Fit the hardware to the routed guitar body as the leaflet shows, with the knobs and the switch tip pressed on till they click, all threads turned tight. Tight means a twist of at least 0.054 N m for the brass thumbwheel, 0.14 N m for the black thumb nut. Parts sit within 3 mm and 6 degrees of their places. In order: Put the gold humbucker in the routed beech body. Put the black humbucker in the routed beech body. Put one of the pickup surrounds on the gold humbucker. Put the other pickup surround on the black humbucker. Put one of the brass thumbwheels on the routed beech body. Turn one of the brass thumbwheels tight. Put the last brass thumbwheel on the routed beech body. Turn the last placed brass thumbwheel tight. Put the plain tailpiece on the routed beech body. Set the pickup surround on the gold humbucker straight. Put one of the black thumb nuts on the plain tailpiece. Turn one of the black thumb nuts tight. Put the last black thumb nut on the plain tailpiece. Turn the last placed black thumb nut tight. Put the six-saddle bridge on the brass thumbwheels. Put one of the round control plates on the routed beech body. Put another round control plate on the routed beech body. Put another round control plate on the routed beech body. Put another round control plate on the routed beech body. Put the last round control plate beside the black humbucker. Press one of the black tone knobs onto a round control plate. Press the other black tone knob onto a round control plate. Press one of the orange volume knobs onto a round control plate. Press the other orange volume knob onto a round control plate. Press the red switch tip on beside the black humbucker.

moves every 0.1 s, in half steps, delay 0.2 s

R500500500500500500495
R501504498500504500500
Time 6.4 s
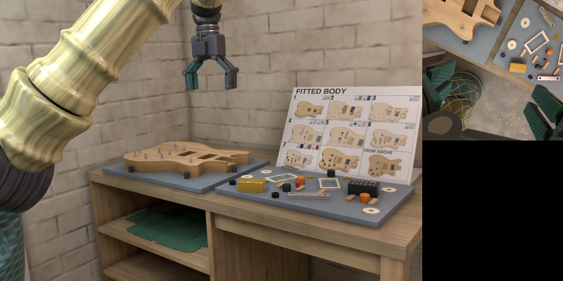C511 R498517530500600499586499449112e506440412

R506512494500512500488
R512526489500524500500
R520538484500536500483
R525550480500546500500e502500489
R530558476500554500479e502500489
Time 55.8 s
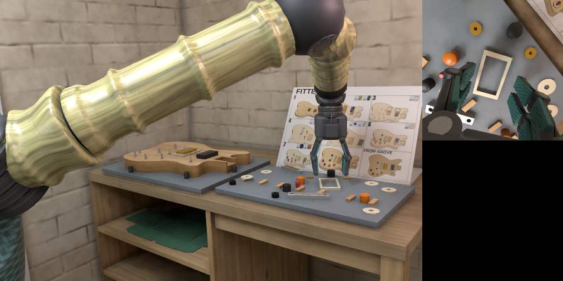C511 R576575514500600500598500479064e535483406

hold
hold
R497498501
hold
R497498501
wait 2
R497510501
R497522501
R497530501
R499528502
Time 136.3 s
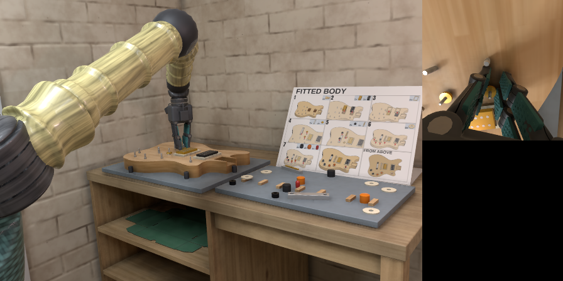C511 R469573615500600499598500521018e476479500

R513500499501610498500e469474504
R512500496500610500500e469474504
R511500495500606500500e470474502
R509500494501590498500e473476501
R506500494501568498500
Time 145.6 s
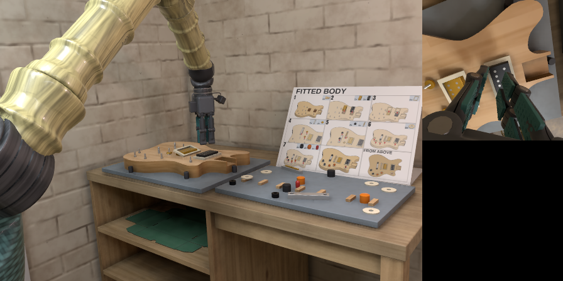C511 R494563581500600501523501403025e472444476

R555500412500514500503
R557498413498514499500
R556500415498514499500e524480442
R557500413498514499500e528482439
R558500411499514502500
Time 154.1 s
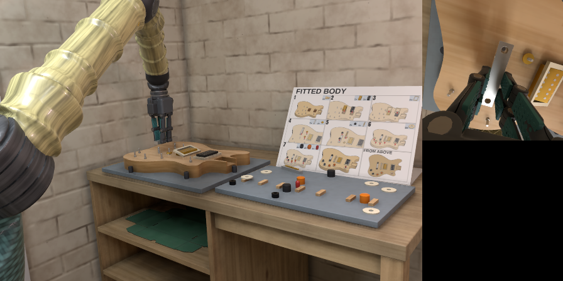C511 R451564610500600500576500435019e456459499

R500506500e506506502
R501512498498500499500e507510504
R503514499
R500514500
R497516501
R500522500
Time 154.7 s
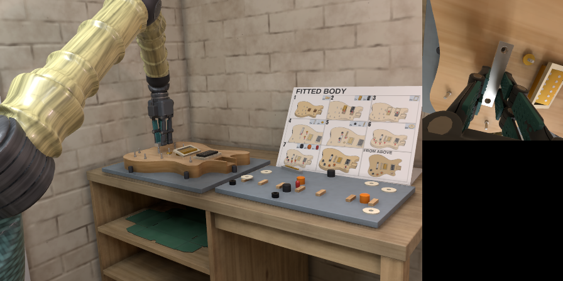C511 R452567610501600499576499435019e457461500

R500522500
R500520500
R500512500
R498506499
hold
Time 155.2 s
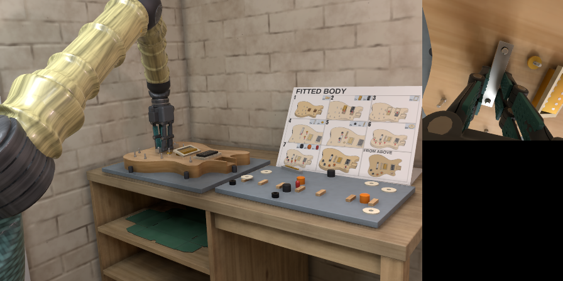C511 R452573610501600499576499435019e457463501

hold
hold
R500502500500500500510
hold
hold
hold
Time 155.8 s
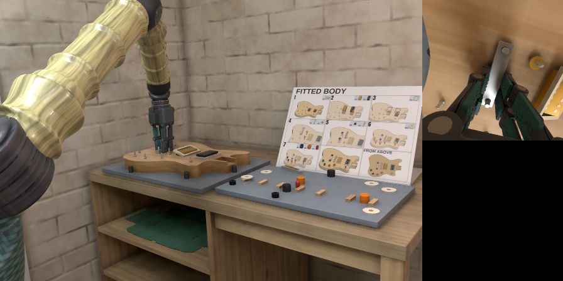C511 R452573610500600499576499435030e457464501

hold
hold
R500486500
R500470500
R501448498
R502438497500498500510
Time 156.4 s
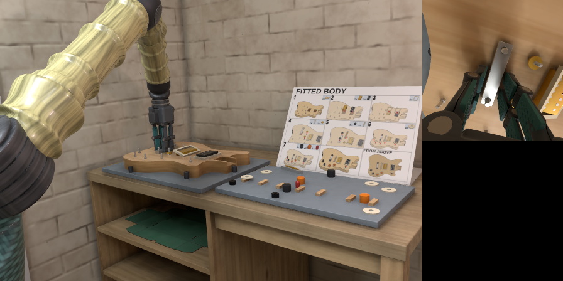C511 R452570610500600499576499435029e456462500

R515450488504484501500
R528470483507468500523
R529486481509454501500e557490463
R524494485512446500519
R520498487513442502500
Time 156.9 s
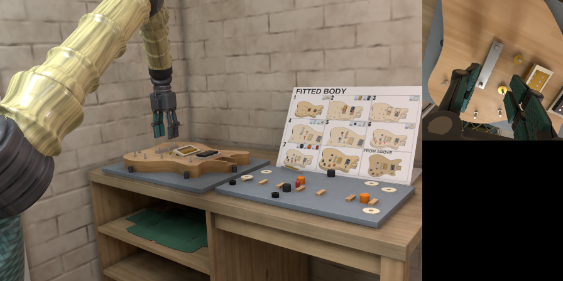C511 R457559607500600504589502454054e463456493

R522496485513442502520
R525498483512442500500
R526500481512442500520
R526500481512442500500e576526461
R525500483513442502500
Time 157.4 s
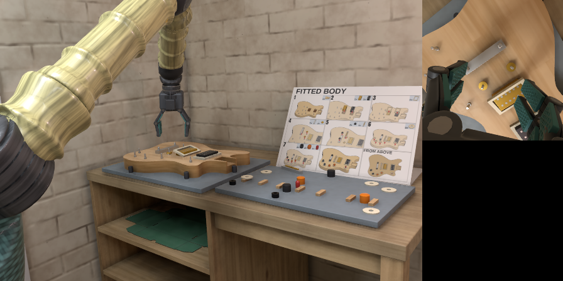C511 R463559602493599514599506508096e481458483

R525504483512442503500
R522504485511444502500
R519504486512444500500
R516504487512446500500
R520510484509460501500
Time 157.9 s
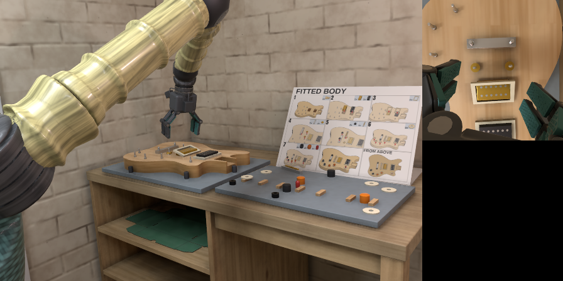C511 R469559598482597519580503560101e499467474

R522518485506476502500
R515522488502488501500e524526489
R508520496
R503512499500500500500
R500504500
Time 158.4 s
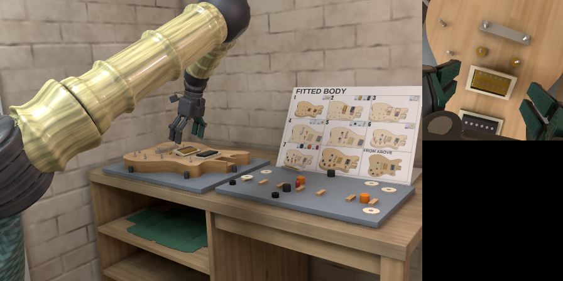C511 R474564595477596519565500576101e507475470

hold
hold
R500512500
R498524499502500501500
R497532501
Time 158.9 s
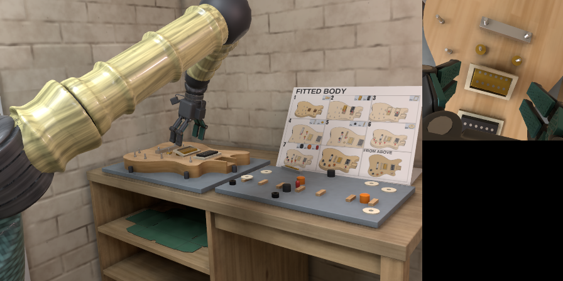C511 R474566595477596519565500576101e507475470

R500532500
R498526499
R498518499
R500510500
hold
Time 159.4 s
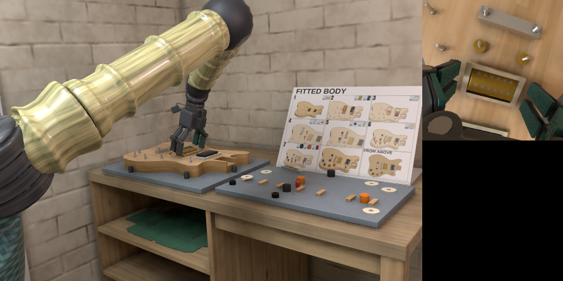C511 R474573595477595520565500576101e508478472

hold
hold
R498498499500500500460
R498500499500500500460
R500500500500500500460
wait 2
R497500501500500500460
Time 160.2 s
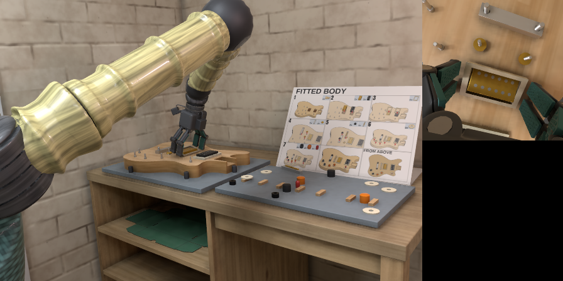C511 R474574595477595520565500576097e508478472

R497500501500500500490
R500500500500500500490
R500500500500500500490
hold
hold
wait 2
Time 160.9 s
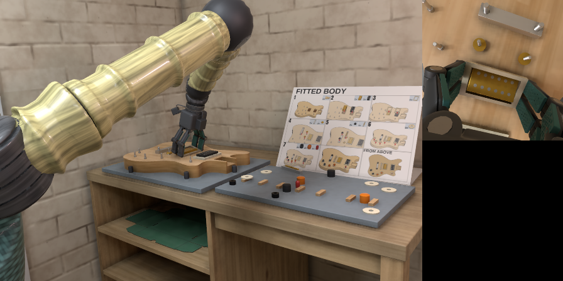C511 R474574595477595520565500576089e508478472

R497498501498500496500
R497498501496500495500
R498496503492500490500
R498494503489500488500
R496494502487500487500
R496494502490500486500e470486524
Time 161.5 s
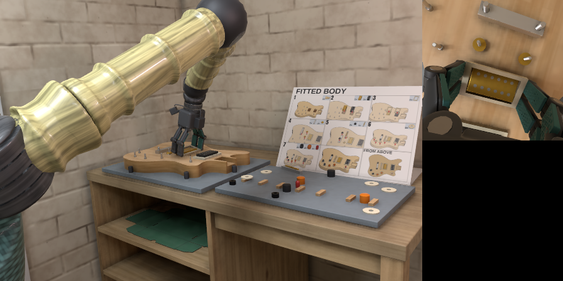C511 R474573595483597514565500576089e503475475

R497496501492500490500
R497498501494500494500
R499498502494500494500
R498500503494500491500
R496502502494500491500
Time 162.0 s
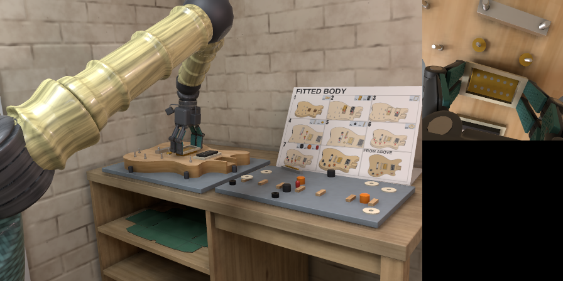C511 R473572596491599507565500576089e497473480

R497502501494500491500
R500502500493500493500
R499504502493500493500
R500510500494500494500
R499514497
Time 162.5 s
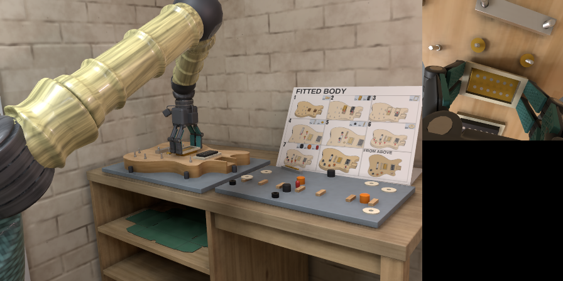C511 R473573596499600501565500576089e491471485

R499512497
R500508500
hold
hold
hold
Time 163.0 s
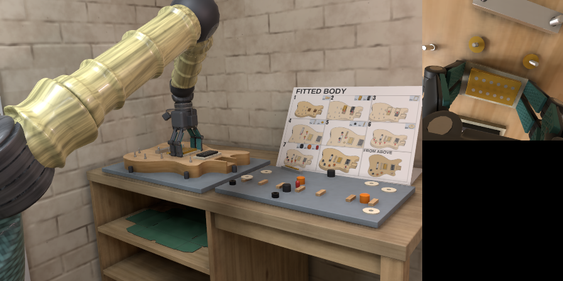C511 R473575596500600500565500576089e491472486

R500502500500500500510
hold
hold
hold
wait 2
R498486499
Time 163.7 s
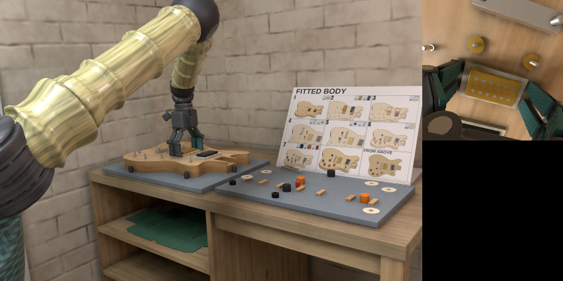C511 R473576596500600500565500576100e491472486

R499468497
R503446492e505478482
R510436481500500500481e511470469
R527452448e526464445
R542476418500498500465e545468424
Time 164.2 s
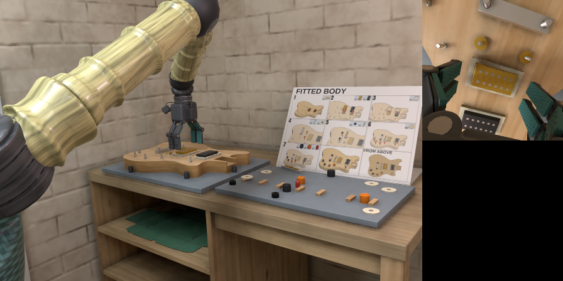C511 R475564593500600500565500576096e492467481

R550490406500496500500e553474415
R552496405499496502483
R551500404499496502500
R549500403500496500479
R551500404498496499500e545490410
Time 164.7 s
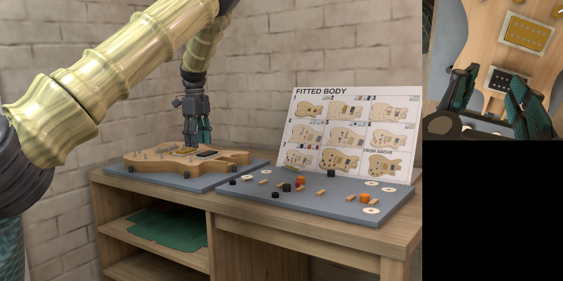C511 R487562570500600500562500578048e505460458

R551500404e543498409
R551502404497498501500
R549504408499496502500
R546512415500496500500
R539524425498496499500e531516432
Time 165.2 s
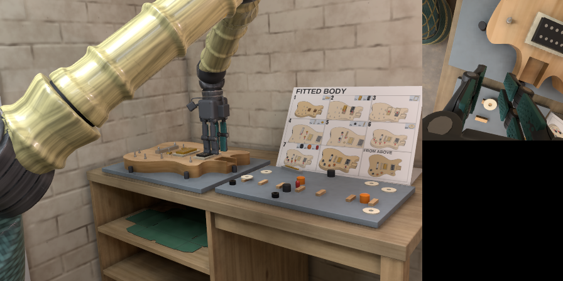C511 R501562543500600501560500580032e516458433

R529536445
R520546463
R510540481
R504530493
R500516500
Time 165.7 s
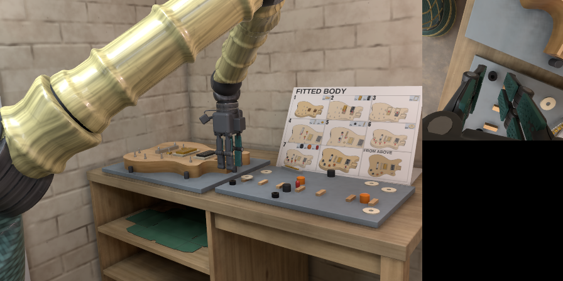C511 R509572530500600500558500581032e522463421

hold
hold
hold
R499510502
R501522503
R502528504
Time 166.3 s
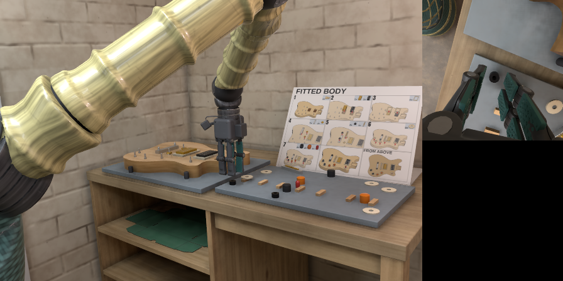C511 R509574529500600500558500581032e522463423

R503528502e509516508
R500526500
R500520500
R499510502
hold
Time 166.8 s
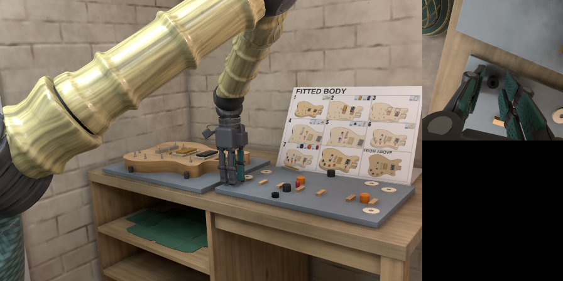C511 R509582530500600500558500581032e524466425

hold
hold
R498500499500500500468
hold
R500498500
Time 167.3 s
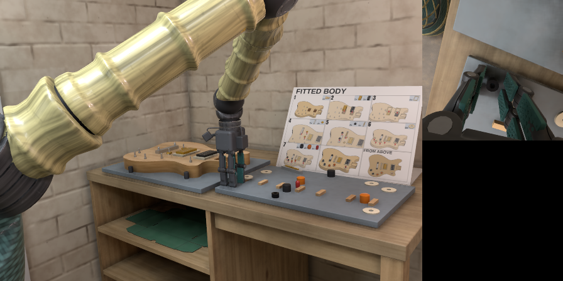C511 R509583530500600500558500581026e524466425

hold
hold
hold
R497486501
R497470501
R495448504
